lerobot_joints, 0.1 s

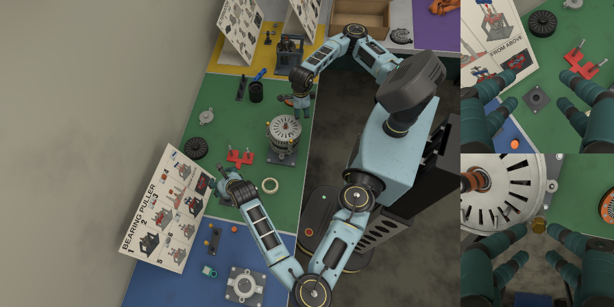R joints 84 44 -79 122 -87 101 -41, 367 -128 176, -8 -4 -100, 49 -87 0, 21, tips 19 -19 131, 19 19 131, -19 18 131, -19 -18 131. L joints 81 91 -76 126 -95 53 -78, 494 299 236, 61 -28 -74, -42 -91 0, 47, tips 19 32 131, 19 -32 131, -19 -32 131, -19 32 131. Torso joints 707. Base. Camera 168 585 1198, 32 -36 -88, -87 -48 -12
{"right_j1.pos": 83.6, "right_j2.pos": 44.0, "right_j3.pos": -79.2, "right_j4.pos": 121.5, "right_j5.pos": -87.0, "right_j6.pos": 101.1, "right_j7.pos": -41.4, "right_grip.pos": 19, "right_thumb_x.pos": 18.6, "right_thumb_y.pos": -18.5, "right_thumb_z.pos": 130.9, "right_index_x.pos": 18.6, "right_index_y.pos": 18.8, "right_index_z.pos": 130.9, "right_middle_x.pos": -18.6, "right_middle_y.pos": 17.9, "right_middle_z.pos": 130.6, "right_ring_x.pos": -18.6, "right_ring_y.pos": -18.4, "right_ring_z.pos": 130.7, "left_j1.pos": 80.7, "left_j2.pos": 91.2, "left_j3.pos": -75.5, "left_j4.pos": 126.0, "left_j5.pos": -95.2, "left_j6.pos": 52.6, "left_j7.pos": -77.5, "left_grip.pos": 42, "left_thumb_x.pos": 18.7, "left_thumb_y.pos": 31.9, "left_thumb_z.pos": 131.3, "left_index_x.pos": 18.6, "left_index_y.pos": -31.6, "left_index_z.pos": 131.1, "left_middle_x.pos": -18.6, "left_middle_y.pos": -32.0, "left_middle_z.pos": 131.1, "left_ring_x.pos": -18.6, "left_ring_y.pos": 32.2, "left_ring_z.pos": 131.0, "t1.pos": 707.4, "forward.pos": 0.0, "left.pos": 0.0, "turn_left.pos": 0.0}

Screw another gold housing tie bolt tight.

{"right_j1.pos": 84.8, "right_j2.pos": 43.2, "right_j3.pos": -78.2, "right_j4.pos": 121.1, "right_j5.pos": -85.3, "right_j6.pos": 102.3, "right_j7.pos": -41.7, "right_grip.pos": 22, "right_thumb_x.pos": 18.6, "right_thumb_y.pos": -20.5, "right_thumb_z.pos": 130.9, "right_index_x.pos": 18.6, "right_index_y.pos": 20.0, "right_index_z.pos": 130.9, "right_middle_x.pos": -18.6, "right_middle_y.pos": 19.8, "right_middle_z.pos": 130.6, "right_ring_x.pos": -18.6, "right_ring_y.pos": -20.3, "right_ring_z.pos": 130.6, "left_j1.pos": 80.7, "left_j2.pos": 91.2, "left_j3.pos": -75.5, "left_j4.pos": 126.0, "left_j5.pos": -95.2, "left_j6.pos": 52.6, "left_j7.pos": -77.6, "left_grip.pos": 42, "left_thumb_x.pos": 18.7, "left_thumb_y.pos": 31.6, "left_thumb_z.pos": 131.6, "left_index_x.pos": 18.6, "left_index_y.pos": -31.8, "left_index_z.pos": 131.2, "left_middle_x.pos": -18.6, "left_middle_y.pos": -32.3, "left_middle_z.pos": 131.4, "left_ring_x.pos": -18.6, "left_ring_y.pos": 32.5, "left_ring_z.pos": 131.3, "t1.pos": 707.4, "forward.pos": 0.1, "left.pos": 0.0, "turn_left.pos": 0.0}
